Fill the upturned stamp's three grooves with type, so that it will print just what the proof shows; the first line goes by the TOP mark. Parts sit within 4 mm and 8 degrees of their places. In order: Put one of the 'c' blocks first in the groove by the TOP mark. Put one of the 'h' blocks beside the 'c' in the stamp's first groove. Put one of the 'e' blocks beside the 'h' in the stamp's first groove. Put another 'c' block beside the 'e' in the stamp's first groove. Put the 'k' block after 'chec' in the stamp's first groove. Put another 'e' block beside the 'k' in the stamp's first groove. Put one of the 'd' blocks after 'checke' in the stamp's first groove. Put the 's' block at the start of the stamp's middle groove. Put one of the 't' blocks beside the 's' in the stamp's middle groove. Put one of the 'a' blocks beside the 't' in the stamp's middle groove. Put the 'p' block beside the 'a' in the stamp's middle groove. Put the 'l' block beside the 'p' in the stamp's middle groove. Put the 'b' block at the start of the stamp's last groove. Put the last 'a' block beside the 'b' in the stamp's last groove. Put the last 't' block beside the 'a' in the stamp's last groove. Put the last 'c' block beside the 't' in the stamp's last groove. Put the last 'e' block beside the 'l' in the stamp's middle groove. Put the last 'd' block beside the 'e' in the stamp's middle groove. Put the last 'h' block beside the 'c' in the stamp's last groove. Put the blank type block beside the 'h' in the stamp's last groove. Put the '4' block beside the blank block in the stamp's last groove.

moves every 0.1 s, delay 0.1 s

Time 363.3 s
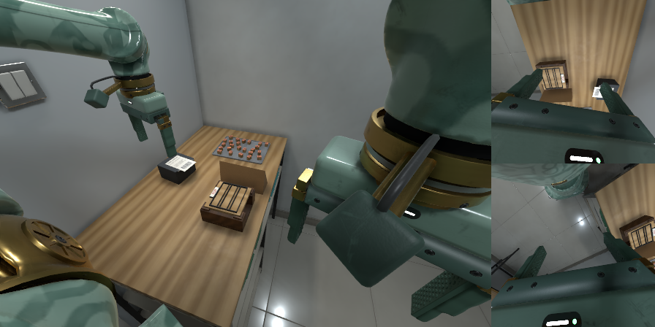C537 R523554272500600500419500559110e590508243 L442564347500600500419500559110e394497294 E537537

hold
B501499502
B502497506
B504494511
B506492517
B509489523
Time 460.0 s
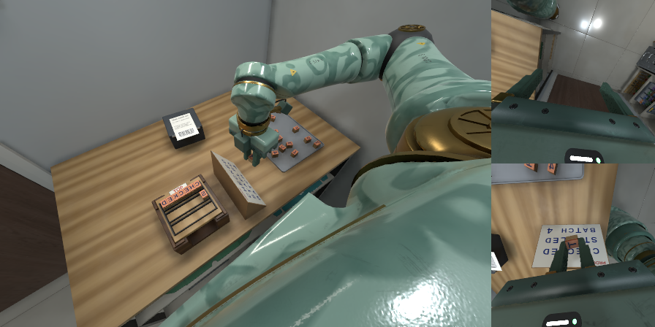C556 R498606320500600500572500430021e567547342 L367557204500600500424500435110e408490145 E460556

R453500471500507501500
R454500471500507501500
R455501473500506501500
R460506475499505500500
R468511480500505500500
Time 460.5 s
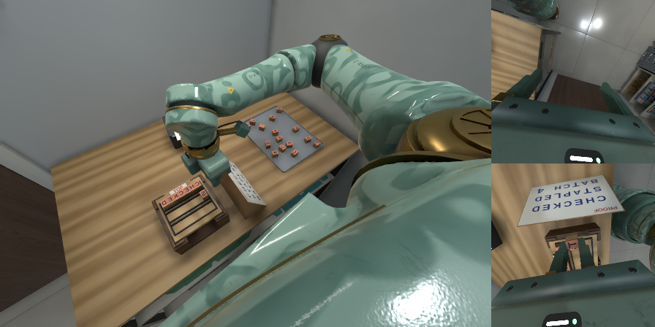C556 R474606304500600500562500422021e534553344 L367557204499600500424500435110e408490145 E460556

R480516488500503501500
R491517494
R497511498
R500505500
R500501500
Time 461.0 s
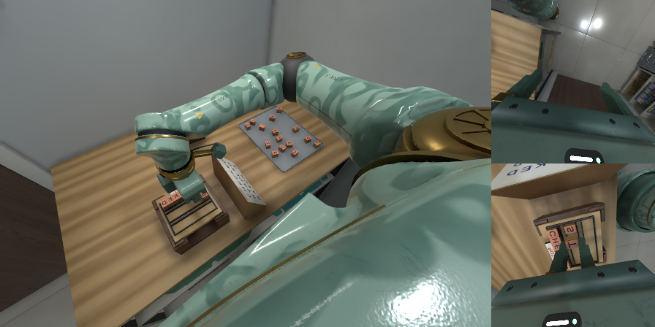C556 R464613298500600500559500419021e523558340 L367557204500600500424500435110e408490145 E460556

hold
hold
hold
R500502500500501500500
R500504500
R500507500
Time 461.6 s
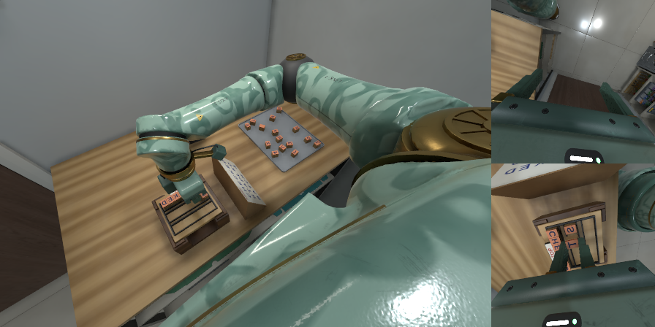C556 R464614298500600500558500419021e523559340 L367557204500600500424500435110e408490145 E460556

R501509500
R502509500
R503508501
R502508501
R502509501
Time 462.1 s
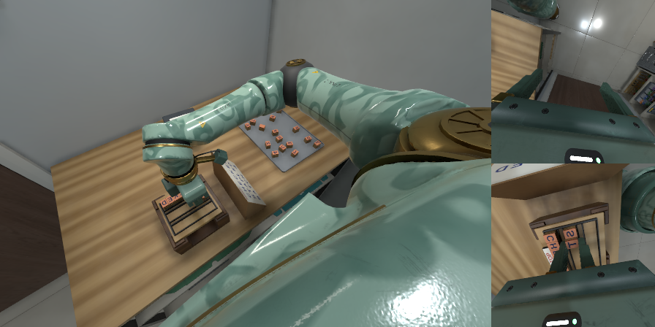C556 R464618298500600500558500419021e524561340 L367557204500600500424500435110e408490146 E460556

R502511501
R502513501
R502511501
hold
hold
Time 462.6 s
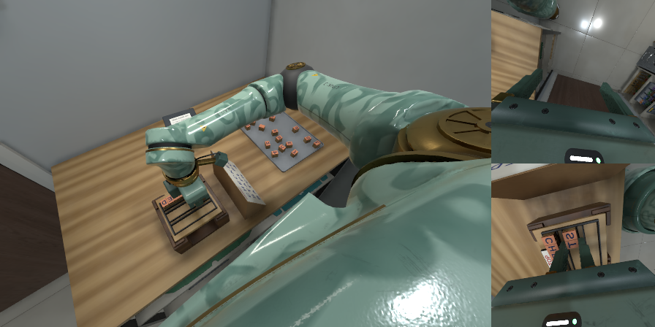C556 R464620299499600500558500419021e524563340 L366557204500600500424500435110e407490146 E460556

R502512501
R502511501
R501506501
R501501501500500499510
R501500500500500499505
R501499500
hold
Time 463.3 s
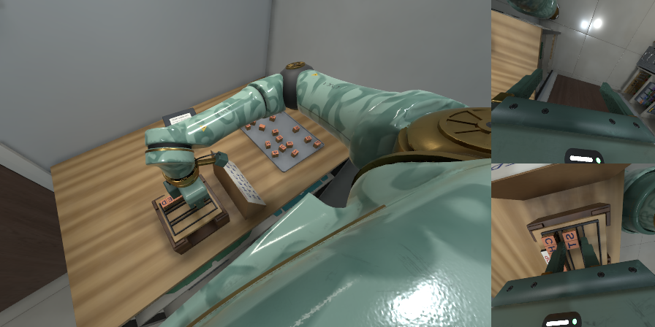C556 R464620298500600500558500419026e524563339 L367557204500600500424500435110e408490145 E460556

hold
hold
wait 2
R500493500
R500486501
R503482505
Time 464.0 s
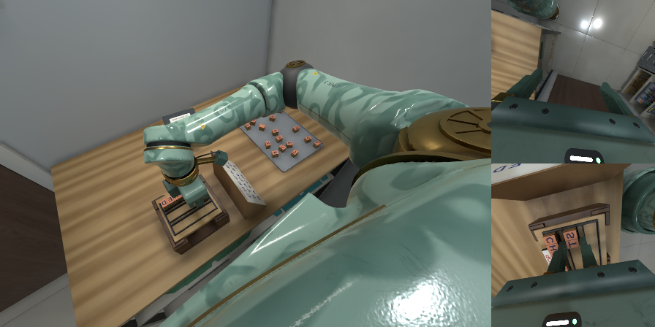C556 R464618298500600500558500419026e524562340 L367557204500600500424500435110e408490145 E460556

R508481511500498500505
R517481525500496500500
R524483539500495500500
R529490547500494500500
R532497550500493500500e550483505
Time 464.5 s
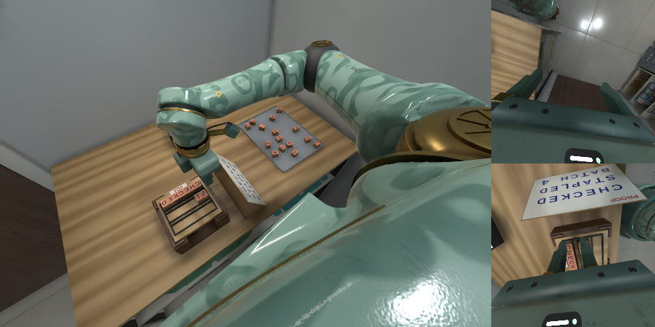C556 R472609311500600500563500422026e534554344 L367557204500600500424500435110e408490145 E460556

R533500551500492500500
R532500551500493500500
R532504550500493500500
R532509551501493500500
R532512552501493499500
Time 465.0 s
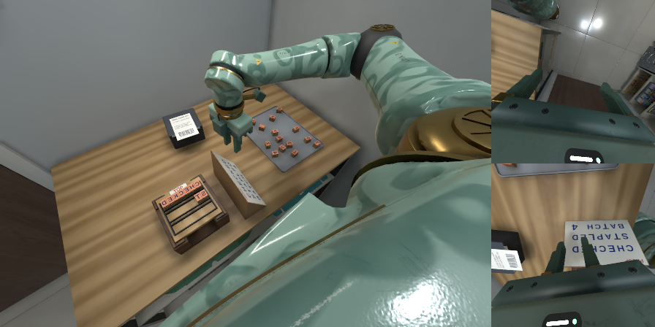C556 R488610339499600499573500431031e559548344 L367557204500600500424500435110e408490145 E460556

R532513551501493499500
R532514551501493500500
R533515551500493500500
R533515552500493500500
R532515552501492500500
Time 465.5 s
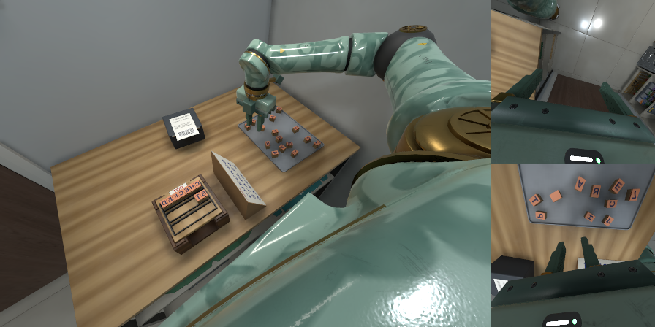C556 R505618366500600499581499441031e571547341 L367557204500600500424500435110e408490145 E460556

R531515551501492500500
R530516550501493500500
R527517543501494500500
R521517534501495500500
R513518522
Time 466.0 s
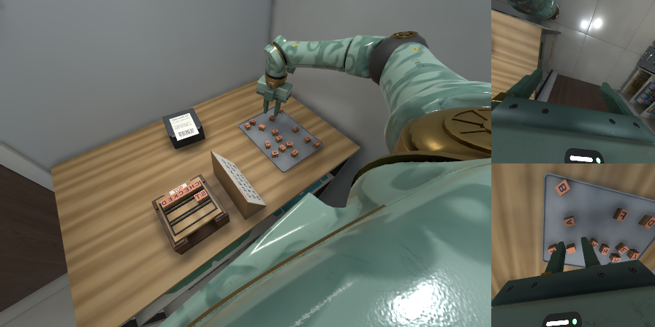C556 R521626391500600499588500452031e570549341 L367557204500600500424500435110e408490145 E460556

R506518512501498499500
R501513504
hold
hold
R500500500
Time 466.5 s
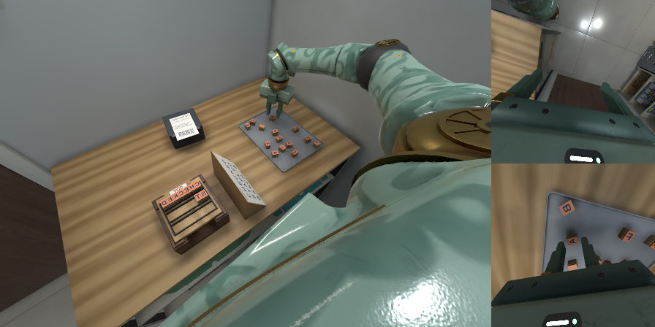C556 R523633396500600500589500454031e566553342 L367557204500600500424500435110e408490145 E460556

hold
hold
R498500499
R497502497
R498505498
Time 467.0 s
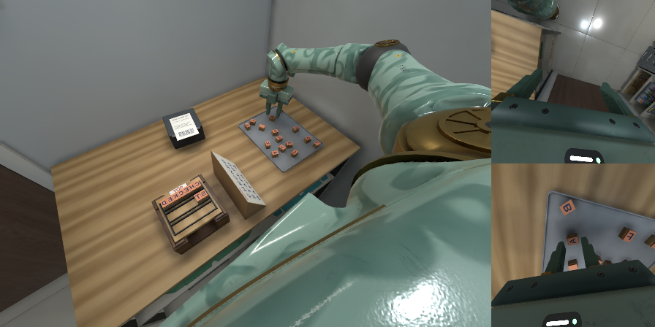C556 R523633395500600500589500454031e565553342 L367557204500600500424500435110e408490145 E460556

R499507499
R500508500
R500508499
R501506500
R500504500
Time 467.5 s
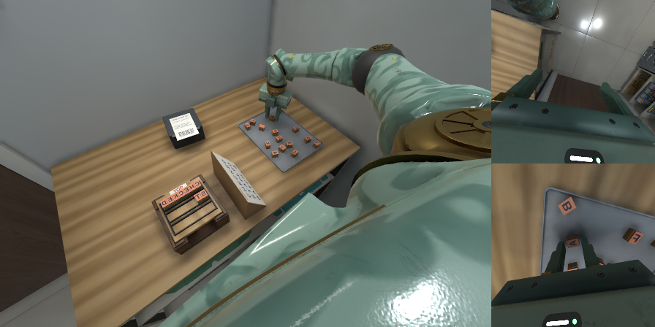C556 R522637395500600500589499454031e564555342 L367557204500600500424500435110e408490145 E460556

hold
hold
R501500500500500500469
hold
hold
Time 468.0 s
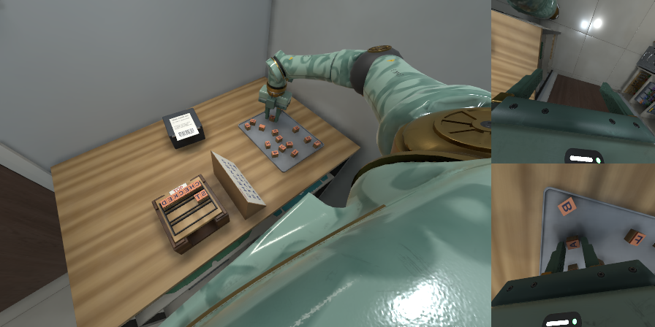C556 R523638395500600500589500454021e564556342 L367557204500600500424500435110e408490145 E460556

hold
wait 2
R500492499
R500483498
R497476495e510485500
R492474488500502500500e511484500
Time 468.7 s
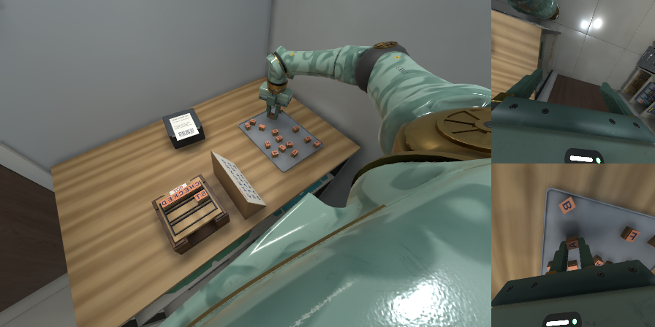C556 R522633395500600500589500454021e565554341 L367557204500600500424500435110e408490145 E460556

R483473474500504500500
R474474459499505500500
R469476451499506500500
R467477448499507501500
R466478446499508500500
